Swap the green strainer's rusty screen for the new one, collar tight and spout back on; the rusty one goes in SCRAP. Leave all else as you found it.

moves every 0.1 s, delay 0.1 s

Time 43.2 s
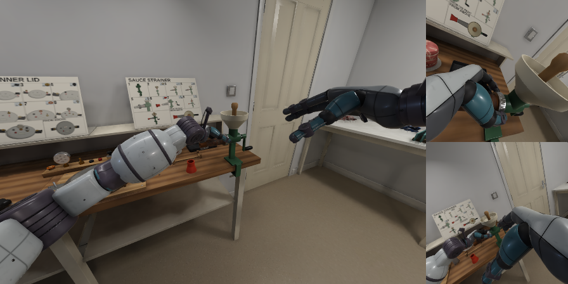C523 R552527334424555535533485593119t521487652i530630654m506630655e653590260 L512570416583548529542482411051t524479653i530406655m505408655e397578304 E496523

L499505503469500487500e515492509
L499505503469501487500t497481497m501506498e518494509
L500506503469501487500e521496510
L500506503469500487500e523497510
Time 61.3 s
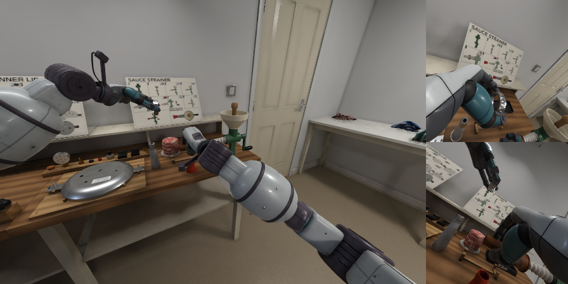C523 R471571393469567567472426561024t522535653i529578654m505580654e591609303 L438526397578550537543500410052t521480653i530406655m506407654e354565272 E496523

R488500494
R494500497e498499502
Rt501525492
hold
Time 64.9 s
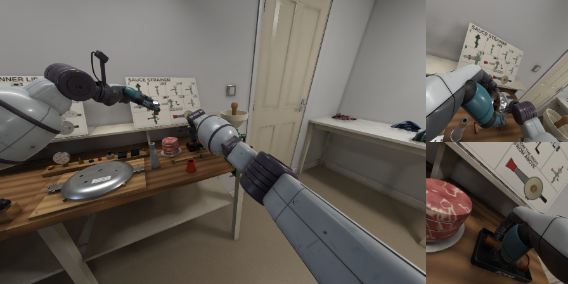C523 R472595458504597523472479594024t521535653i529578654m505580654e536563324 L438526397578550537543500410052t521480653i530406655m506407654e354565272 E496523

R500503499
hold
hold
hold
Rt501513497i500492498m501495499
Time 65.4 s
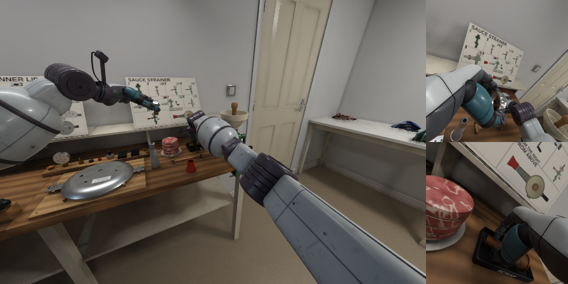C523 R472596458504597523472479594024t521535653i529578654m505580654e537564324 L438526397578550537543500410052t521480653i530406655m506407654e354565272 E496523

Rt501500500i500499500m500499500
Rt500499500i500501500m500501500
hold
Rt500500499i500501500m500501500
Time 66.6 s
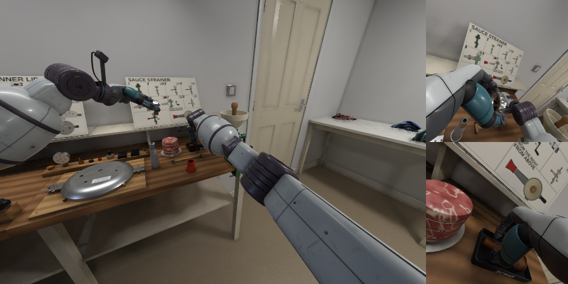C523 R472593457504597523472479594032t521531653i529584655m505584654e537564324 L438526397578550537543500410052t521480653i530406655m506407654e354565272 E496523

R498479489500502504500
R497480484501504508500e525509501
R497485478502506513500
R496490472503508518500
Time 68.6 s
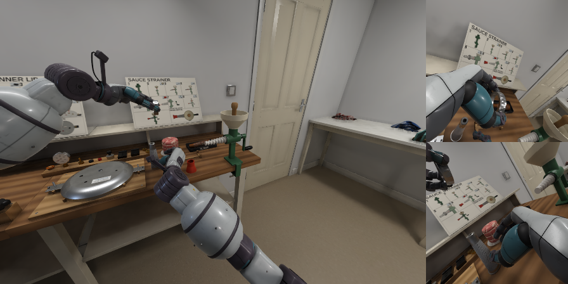C523 R443586393427530562559481579033t521531653i529584655m505585655e551634290 L438526397578550537543500410052t521480653i530406655m506407654e354565272 E496523

R494505491504507524500e473524468
R495504493503506519500e476518474
R496503495502504513500e486510486
R498502497502503507500e494504495
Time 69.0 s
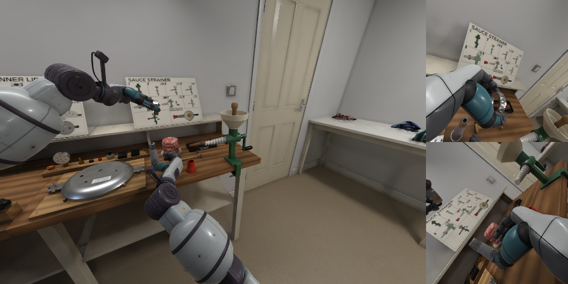C523 R441586390428504569569498572033t521531653i529584655m505585655e543643279 L438526397578550537543500410052t521480653i530406655m506407654e354565272 E496523

hold
hold
R500500500500500501500
hold
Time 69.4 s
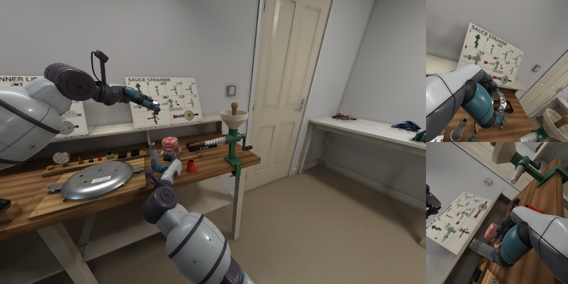C523 R441586389429500571571500571033t521531653i529584655m505585655e541644277 L438526397578550537543500410052t521480653i530406655m506407654e354565272 E496523

R500500500500500500500
R499500501t500497500i500504500m500503500
R497500503t500493500i500507500m500506500
R494500506t500490500i500510500m500510500
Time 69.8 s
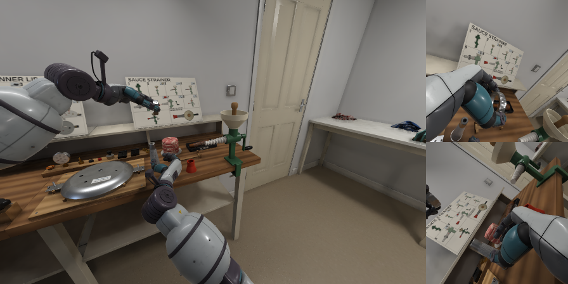C523 R440586390429500571571500571038t521529653i530587655m505587655e541644277 L438526397578550537543500410052t521480653i530406655m506407654e354565272 E496523

R490499509e496491510
R487500511e501485519
R485500513e500483521
R485501514e497484519
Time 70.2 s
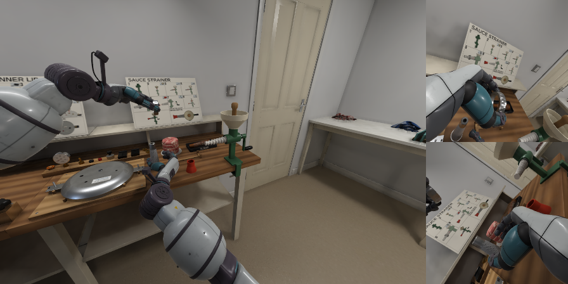C523 R436586393429500571571500571053t521522653i530594655m505595655e540641281 L438526397578550537543500410052t521480653i530406655m506407654e354565272 E496523

R486499513e499482520
R489500510e501484517
R493500507e500489511
R496500504e498496504
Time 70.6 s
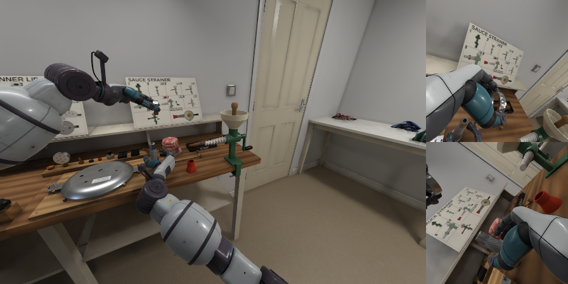C523 R431586398429499571571500571053t521521653i530595655m505595655e539634289 L438526397578550537543500410052t521480653i530406655m506407654e354565272 E496523

hold
R499500500
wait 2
Rt500505500i500496500m500496500
Rt500508500i500492500m500492500
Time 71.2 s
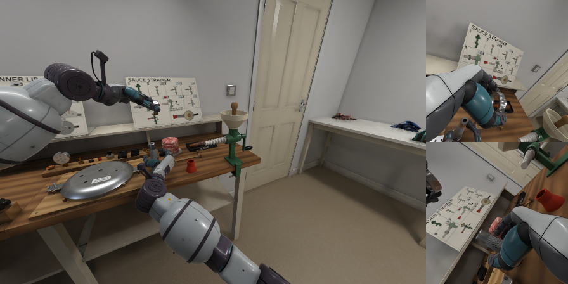C523 R430586399429500571571500571053t521521653i530595655m505595655e539633290 L438526397578550537543500410052t521480653i530406655m506407654e354565272 E496523

Rt500511500i500489500m500489500
Rt500511500i500489500m500489500
Rt500510500i500489500 Lt500489499
Rt500509500i500494499m500502499
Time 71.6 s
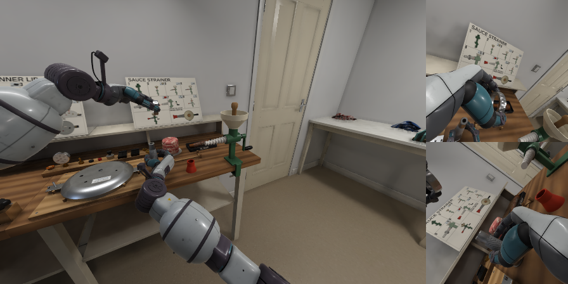C523 R430586399429500571571500571032t521532653i529584655m505585655e539633290 L438526397578550537543500410052t521480653i530406655m506407654e354565272 E496523

Rt500503499m501497499
Rt501512496i500491497m501493498
Rt502521493i500484495m501489497
Rt503525492i500483495
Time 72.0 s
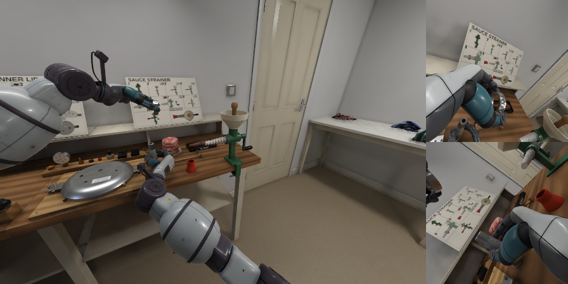C523 R430586399429500571571500571029t521533653i530581655m506583655e539633290 L438526397578550537543500410052t521480653i530407655m506407654e354565272 E496523

Rt503526492i500483495m500490497
R500499500
R500498500
R500497500
R500496500
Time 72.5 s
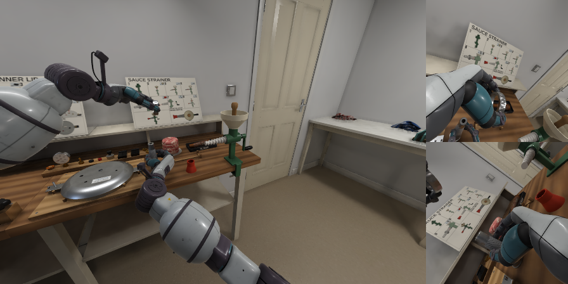C523 R430586399429500571571500571026t522534653i530579655m506582655e538633290 L438526397578550537543500410052t521480653i530407655m506407654e354565272 E496523

R500494500
R500490500
R500486500
R500485500e500494506
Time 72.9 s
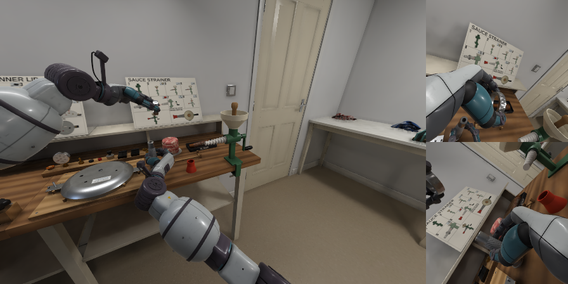C523 R430584399429500571571500571026t522534653i530579655m506582655e538632290 L438526397578550537543500410052t521480653i530407655m506407654e354565272 E496523

R500488499 Lt502489499
R500493499
R500497500
hold
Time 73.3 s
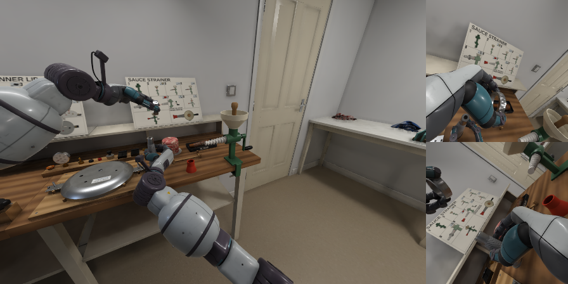C523 R430579399429500571571500571026t522534653i530579655m506582655e537630292 L438526397578550537543500410052t521480653i530406655m506407654e354565272 E496523

hold
hold
R501498499500499497500
R503497498501498493500
R506494496501497488500e520491511
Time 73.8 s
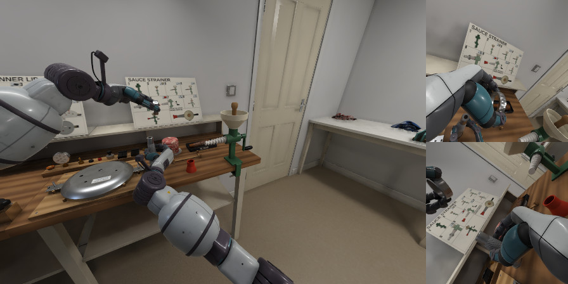C523 R430579399429501570570499571026t522534653i530579655m506582655e538630293 L438526397578550537543500410052t521480653i530406655m506407654e354565272 E496523

R509493495502496483500e527486516
R511490494503495478500e533480520
R512491494503494474500e537475522
R514490494504493473500e540470524
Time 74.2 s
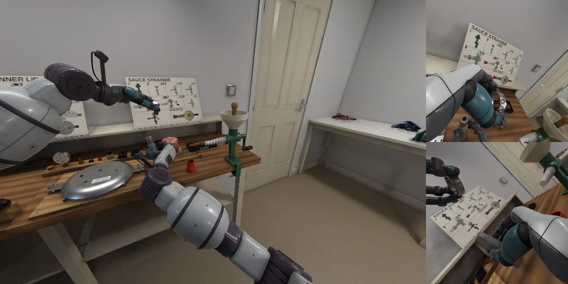C523 R433577397427515567564481574026t522534653i530579655m506582655e548625298 L438526397578550537543500410052t521480653i530406655m506407654e354565272 E496523

R515490494505493472500e541467523
R518491494506493472500e542466520
R519491495507493473500e543464517
R521493496509493474500e544463515
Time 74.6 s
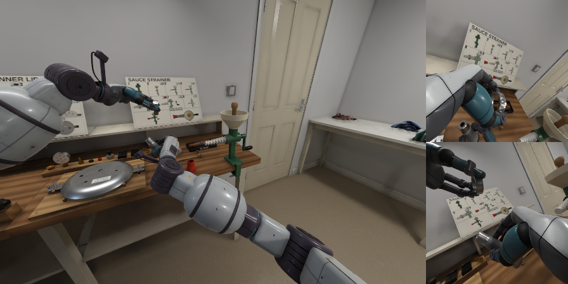C523 R441573394434541562542451577026t522534653i530579655m506582655e568609309 L438526397578550537543500410052t521480653i530406655m506407654e354565272 E496523

R523493497510493474500e544462512
R526495497509493473500e545461509
R528495497509493473500e544460507
R531497497509494474500e546460503
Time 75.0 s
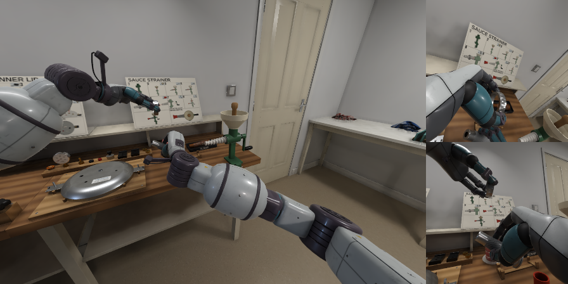C523 R450571393444554563516432572026t522534653i530579655m506582655e581597312 L438526397578550537543500410052t521480653i530406655m506407654e354565272 E496523

R534498498509495474500e544460500
R533498499508496477500e539463497
R528499498507496481500e533469496
R520499499505497486500
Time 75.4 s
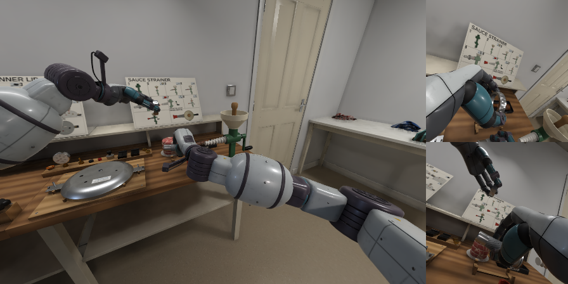C523 R463571392461562568485423562026t522534653i530579655m506582655e598582313 L438526397578550537543500410052t521480653i530406655m506407654e354565272 E496523

R513499499503498490500
R506500500
hold
R501500500
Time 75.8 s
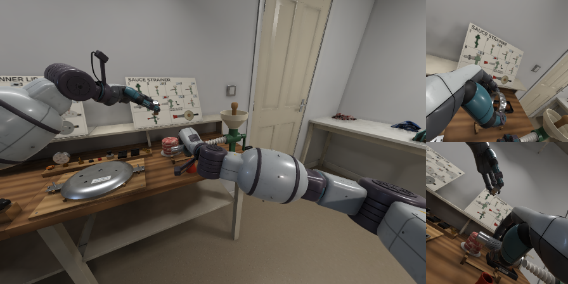C523 R470570392469564570472423557026t522534653i530579655m506582655e605575311 L438526397578550537543500410052t521480653i530406655m506407654e354565272 E496523

hold
hold
hold
R501500501
R504500502
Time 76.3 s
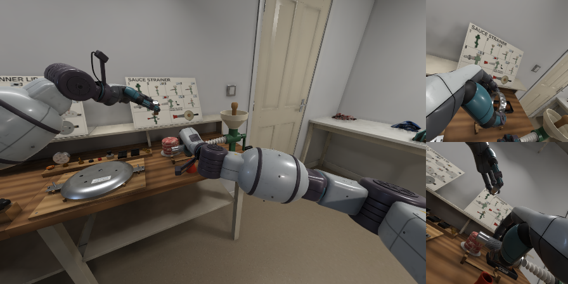C523 R470570392469564570472423558026t522534653i530579655m506582655e606575311 L438526397578550537543500410052t521480653i530406655m506407654e354565272 E496523

R509500504
R513500506
R517500508500499499500
R521500509e517494492
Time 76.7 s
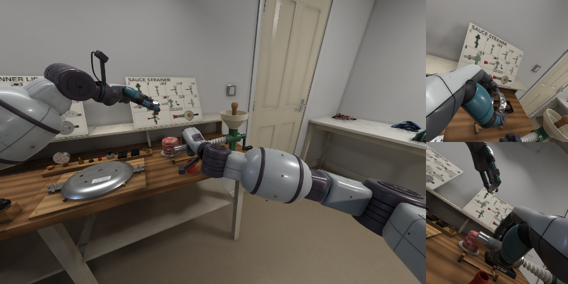C523 R473570393469564570472423558026t522534653i530579655m506582655e608575310 L438526397578550537543500410052t521480653i530406655m506407654e354565272 E496523

R525499511e519493491
R526499512t504526492i499484495m500490496e519495490
R527500514e519496489
R527500513e518496489
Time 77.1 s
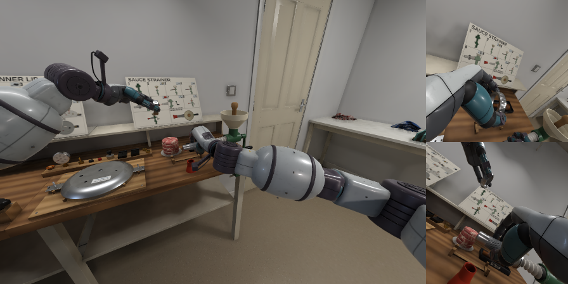C523 R483570398469564570471424557026t522534653i530579655m506581655e615573306 L438526397578550537543500410052t521480653i530406655m506407654e354565272 E496523

R526500512e516496490
R524500511e515496491
R519500509e512498492
R515500507e509498494
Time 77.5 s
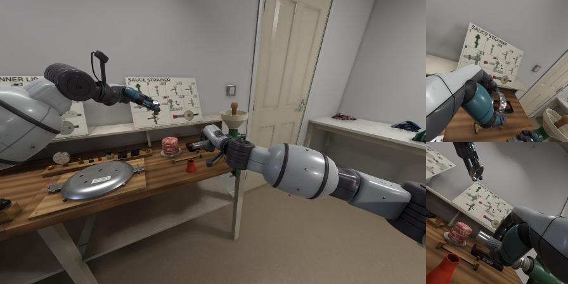C523 R494570403469564570471423557026t523534653i530579655m505581654e622571302 L438526397578550537543500410052t521480653i530406655m506407654e354565272 E496523

R511500505e505498496
R508501504e505498497
R507501504t501526492
R507501504
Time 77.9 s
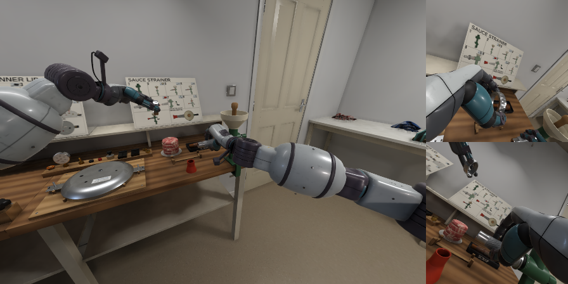C523 R499570405468564570471423557026t523534653i530579655m505581655e626570300 L438526397578550537543500410052t521480653i530406655m506407654e354565272 E496523

R506500503
R504500502
hold
hold
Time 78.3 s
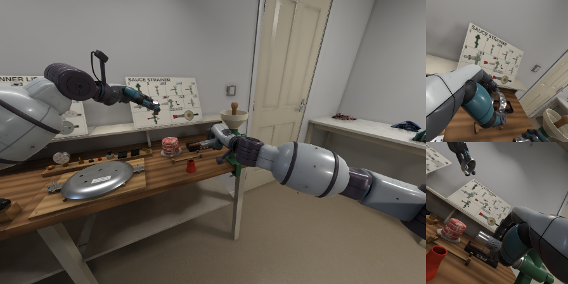C523 R501570406468564570471423557026t522534653i530579655m505581655e627570299 L438526397578550537543500410052t521480653i530406655m506407654e354565272 E496523

hold
Rt501519494i499488496m501493497
Rt500507499i500496499m500497499
Rt500499500i500501500m500501500
hold
Ri500501500m500501500
Rt500499500m500501500
Rt500497500i500503500m500503500
R500501500t499493500i500508500m500507500
Rt499490500i500512500m500509500
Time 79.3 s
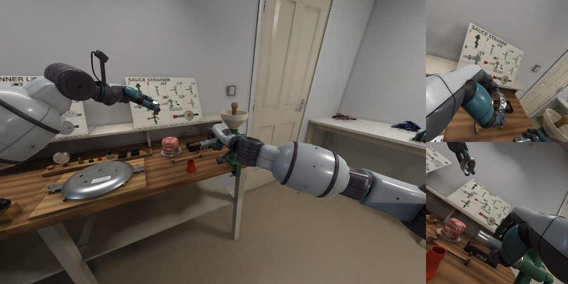C523 R501570406469564570471423557032t523531653i530582655m506584655e627570299 L438526397578550537543500410052t521480653i530406655m506407654e354565272 E496523

Rt499489500i500512500m500510500
Rt500491500i500509500m500509500
Rt500495500
hold
